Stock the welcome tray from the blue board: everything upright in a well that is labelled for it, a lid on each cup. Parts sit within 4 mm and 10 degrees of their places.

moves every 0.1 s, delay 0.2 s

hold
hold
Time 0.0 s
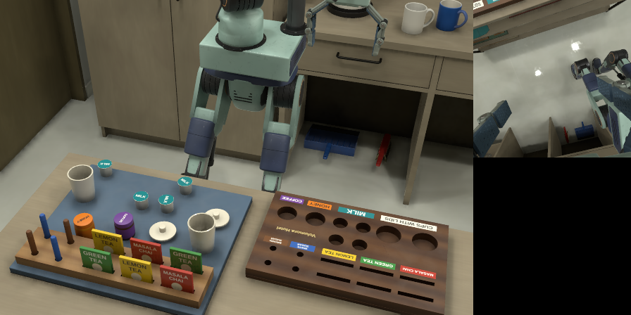C537 R563667572500600500405500532138e513578642

hold
Re497500497
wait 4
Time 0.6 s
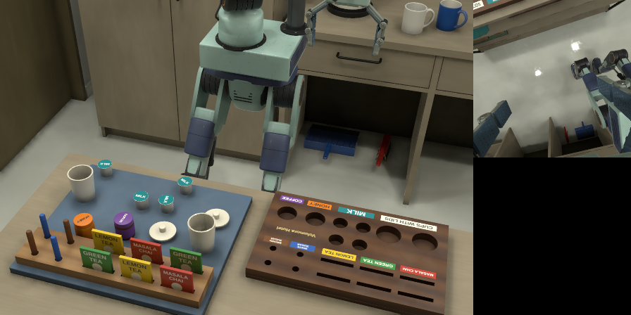C537 R563667572500600500406500533138e512578641

hold
B501500500
B507503501
B519508502
B531514502
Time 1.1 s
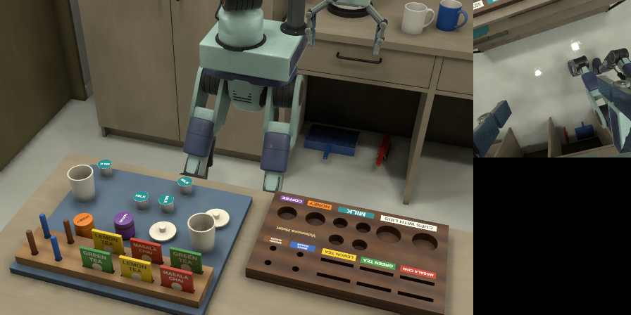C537 R563667572500600500405500532138e512578641

B542519503
B549522504
B554524505
B556525505
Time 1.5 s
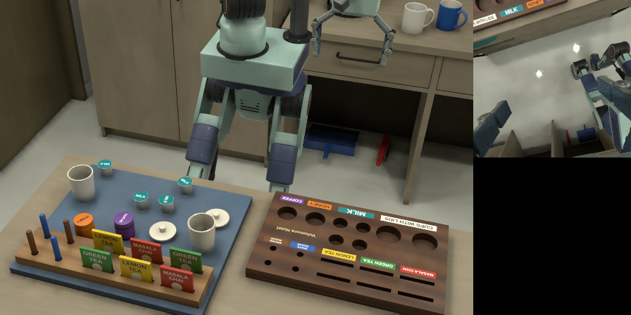C537 R565667556500600500405500532138e514578628

B556525504
B551522504
B544519504
B534515503
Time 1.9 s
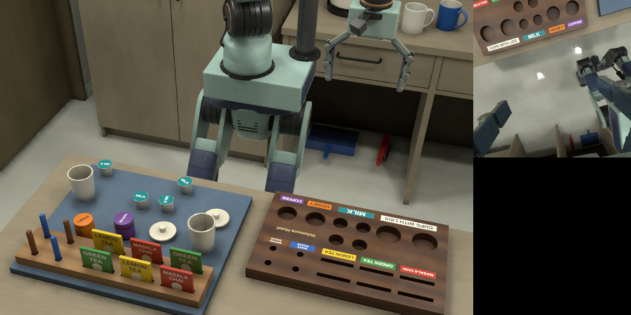C537 R569667530500600500405500530138e517578601

B523511502
B511505501
hold
hold
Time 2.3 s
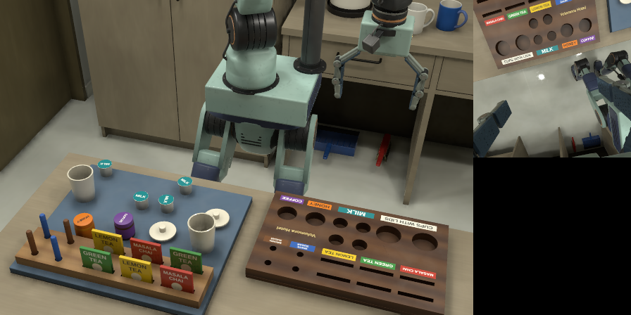C537 R572667515499600500404499530138e519578583

hold
hold
hold
R493502495500498500460
R484505489500495500460
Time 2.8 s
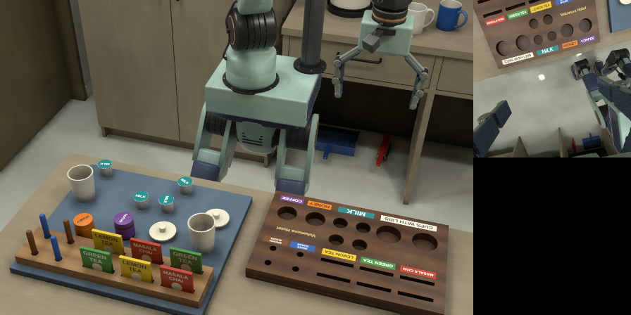C537 R572667516500600500404500530138e519578583

R473508481500490500460
R465511475500486500460
R461512472500483500460
R459512471500481500460
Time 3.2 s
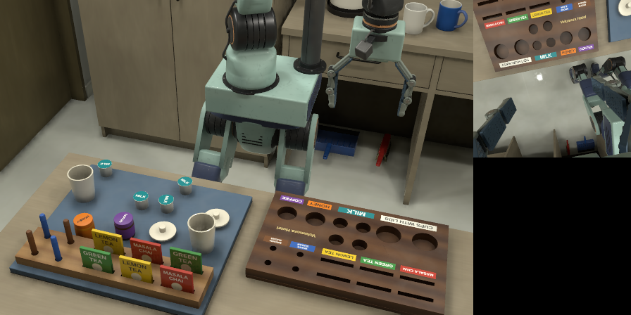C537 R563670510500600500402500518112e517578581

R457512470499481500460
R457513469499481500460
R457513470500481500462
R458513470500481501500
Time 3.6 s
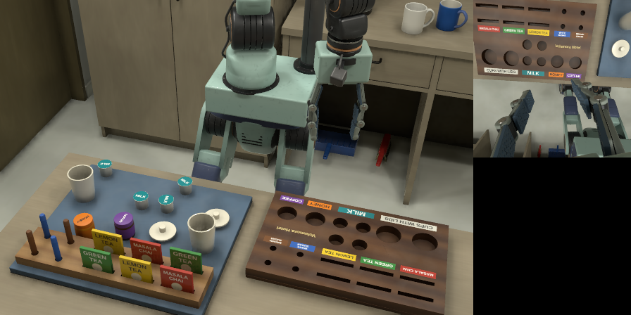C537 R547675499500600500400500494061e515579577

R458512470499481501500
R457512470499481500500
R458513470499481500500
R458513470499481500500
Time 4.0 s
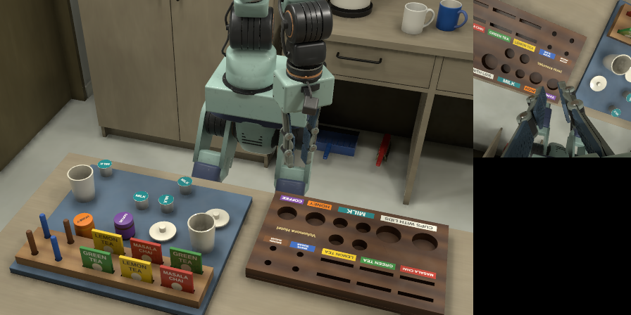C537 R528680486500600501406500465024e511582567

R458514470499481500500
R458514471499482501500
R459514471499482501500
R459515471499481500500
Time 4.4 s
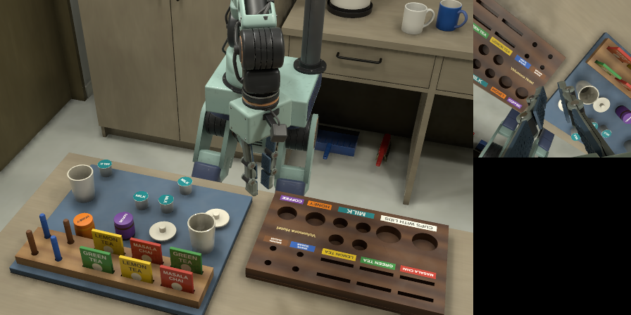C537 R509686473501600501420501440023e503588556

R459517471499481500500
R459518471499481500500
R461520472499481501500
R464522474498483501500
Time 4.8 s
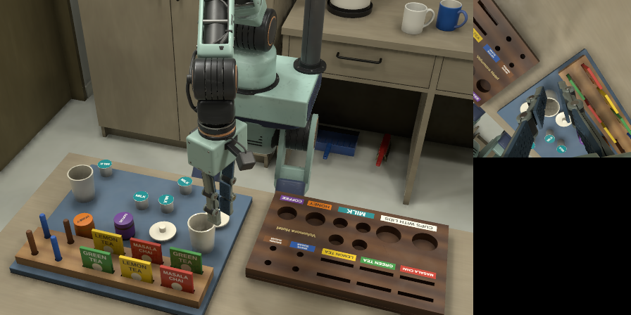C537 R491693460501600501440501420023e494598544

R471522479498485500500
R479521484499488500500
R487518491499493501500
R495513496499497501500
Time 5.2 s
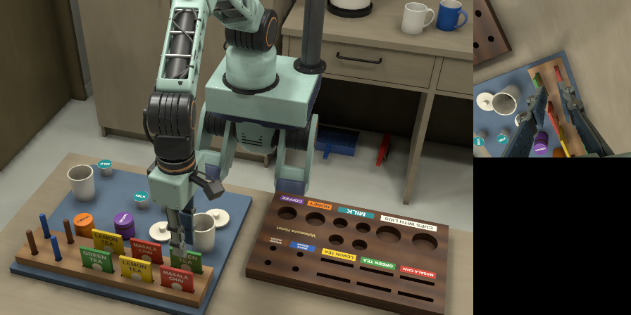C537 R475702449501600501464501407024e485610534

R499506499
hold
hold
hold
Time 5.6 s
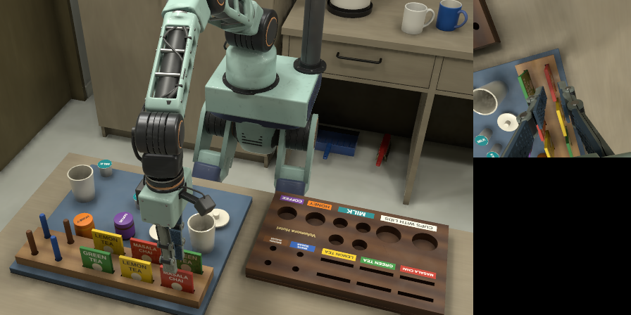C537 R471708447500600500470500405023e483615531

hold
R501507500
R502514501
R502519501
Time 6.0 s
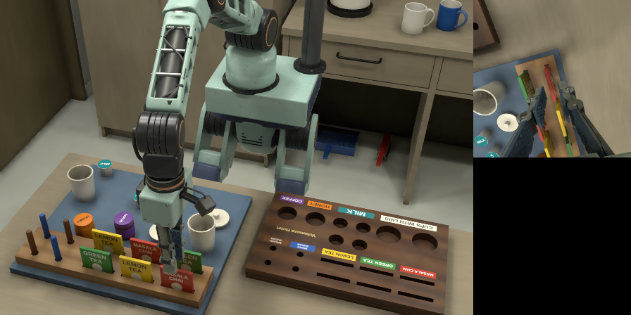C537 R471708447500600500470500405024e483615531

R501519501
R500517500
R500513500
R501506500
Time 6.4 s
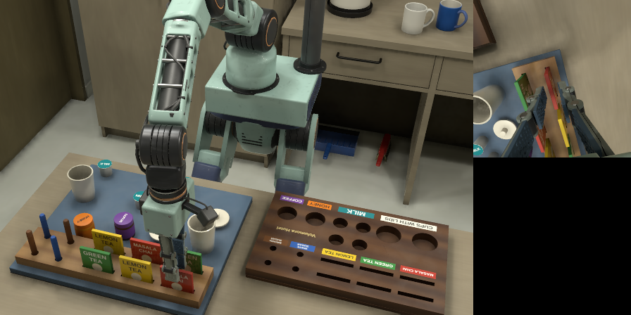C537 R472716447500600500470500405023e483617529

hold
hold
hold
R499500500500500500483
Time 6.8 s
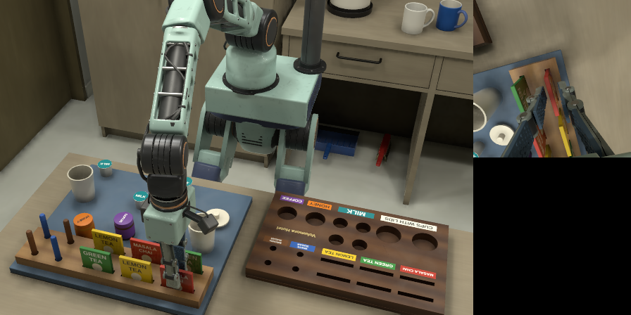C537 R472719447500600500470500405023e483618529

hold
R500500500
hold
R500499500
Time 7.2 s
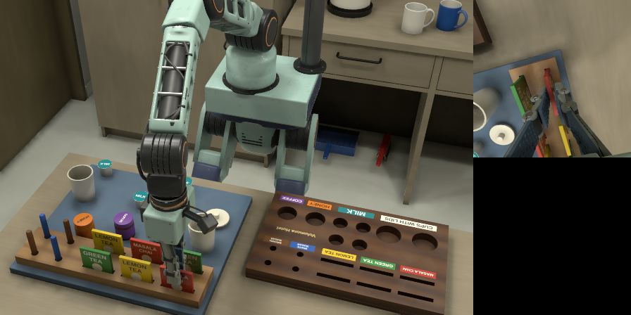C537 R472719447500600500470500405007e483618529

R500493500
R501485500
R505479500
R512478499
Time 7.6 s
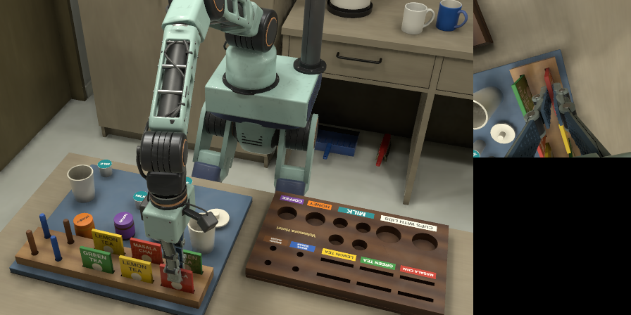C537 R472717447500600500470500405007e483617529

R529482499
R543488499
R551492499
R553495498
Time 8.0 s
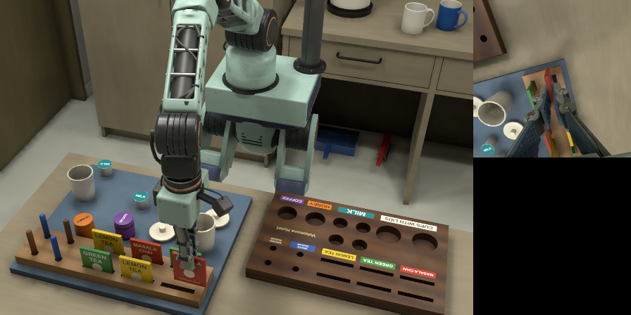C537 R484708447500600500470500405006e489612531

R554497499
R554497498
R553498498
R553499499501500499500
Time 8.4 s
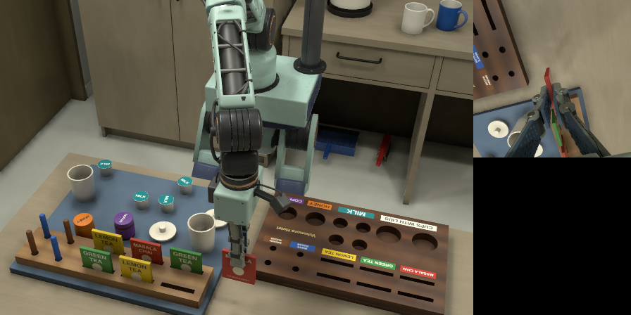C537 R508706446499600500470499405006e499610530

R554500499
R553500498
R553500498
R554501498
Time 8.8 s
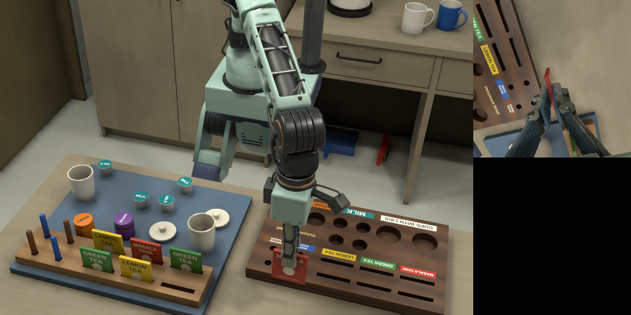C537 R528706445500600500470500405006e507612528

R553502498
R553502499
R553503498
R553504498
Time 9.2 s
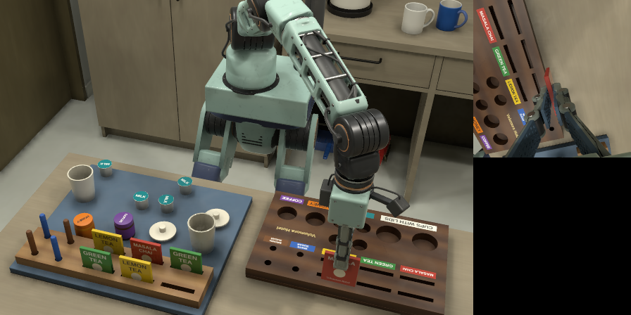C537 R555706444500600500470500405006e523619524

R551506498
R548508498
R539510499
R529511499500501499500
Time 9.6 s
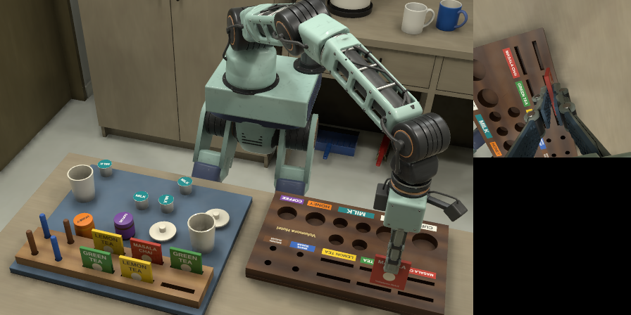C537 R577708443500600500470500405006e538632521

R518510499
R510510499
R504506499
hold
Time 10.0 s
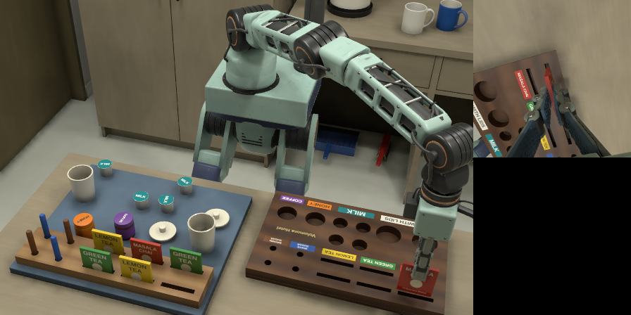C537 R586713443500600501469501405006e544640520

hold
hold
R501501500499499500500
R502502501498499501500
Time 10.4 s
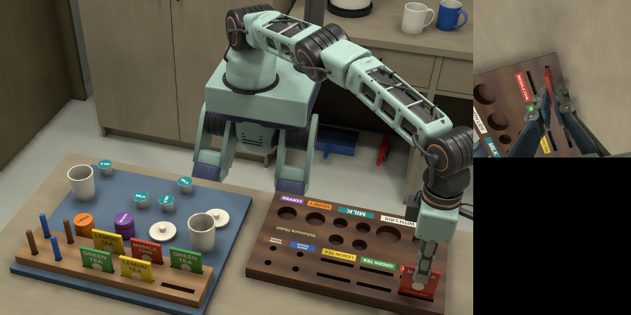C537 R587714442500600500469500405006e545641520

R502503502499499501500
R501505501
R500506500
R500506500
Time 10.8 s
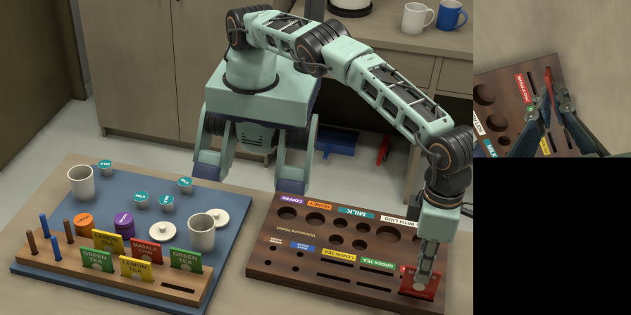C537 R588715443500600499471499404006e545639520

R500506500
R500506500
R499505500
R500505500
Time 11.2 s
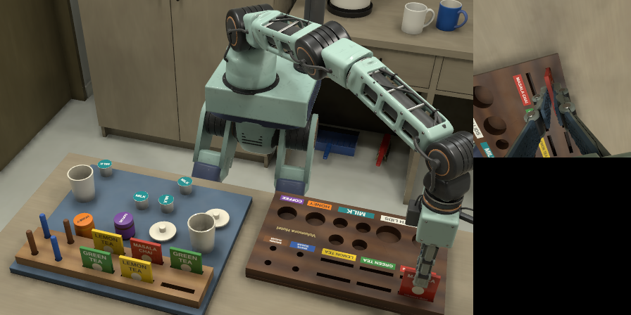C537 R587717443499600499471499404006e545640520

R500505499
R500506500
R500504500
hold
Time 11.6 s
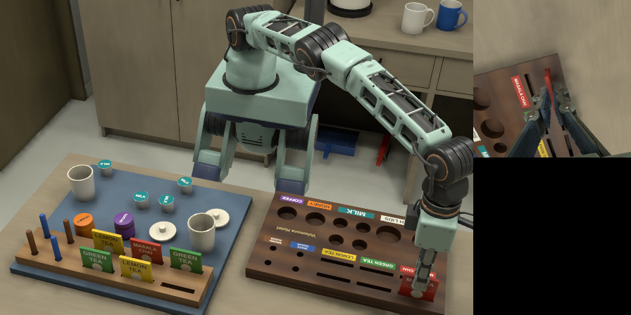C537 R587720443499600499471499404006e545641520

hold
R500501500500500501517
hold
R500501500500500500500
hold
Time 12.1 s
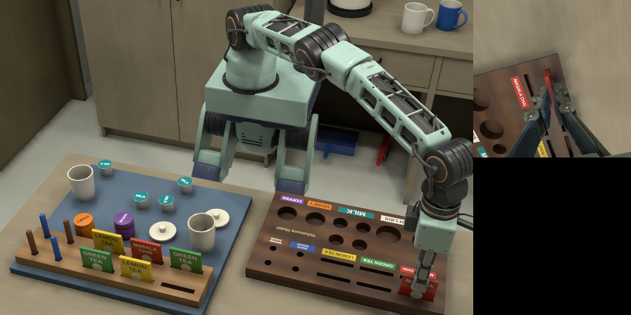C537 R587720443499600499471499404007e545641520

hold
hold
R500495500
R500487500
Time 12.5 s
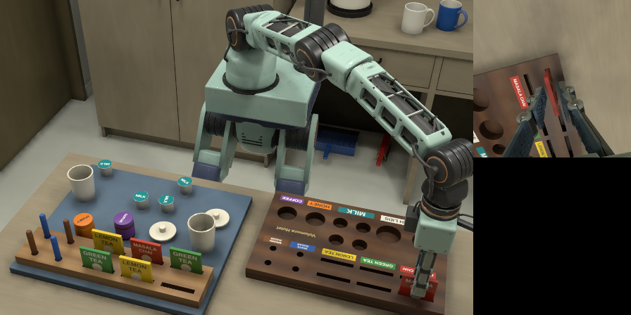C537 R587721443499600499471499404024e545641520

R493478501
R481474504
R466476506
R455483507
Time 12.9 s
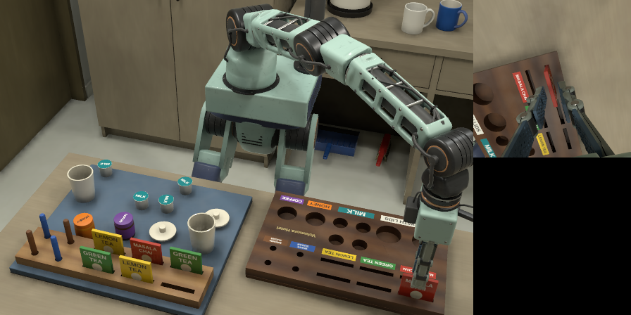C537 R585714443499600499471499404024e544638520

R449489508
R447493509
R446494509
R446496509
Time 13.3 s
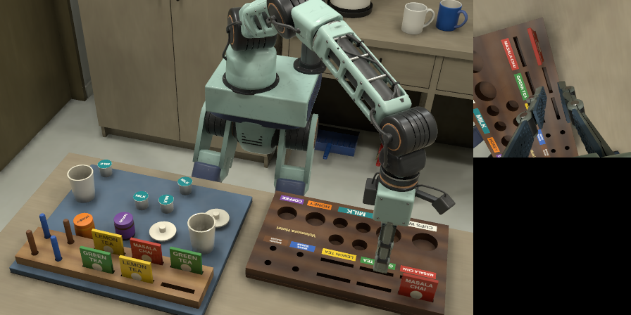C537 R565707446499600499471499404024e530620524

R447497509
R447497509
R446497508e470486511
R446498508
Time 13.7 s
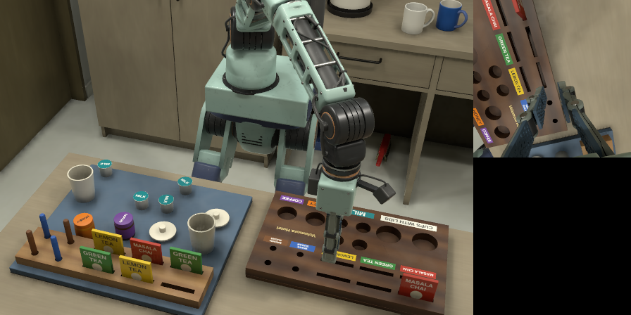C537 R542705451500600499471499404024e516609530

R447499508
R447499509
R446499509
R447500508
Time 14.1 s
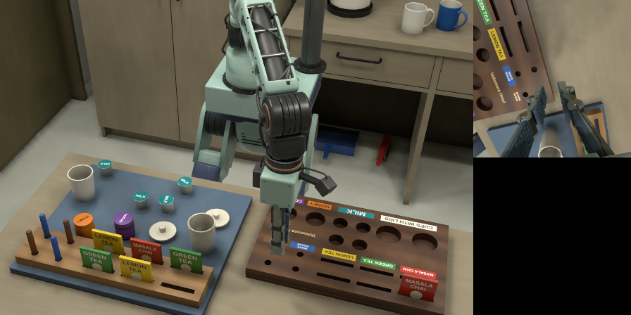C537 R518705455500600499471499404024e504603535

R446500508
R447500509
R447500508
R446501508
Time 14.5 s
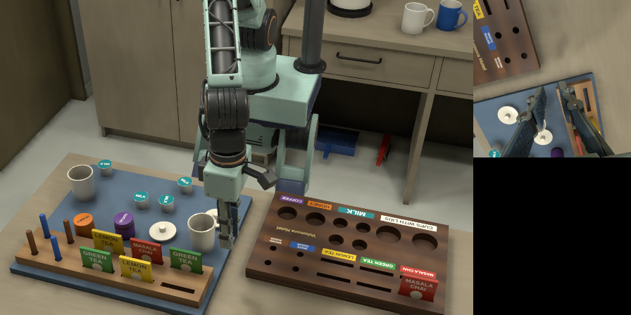C537 R494704459500600499470499404024e494601540

R448502508
R449503508
R455505507
R463506506
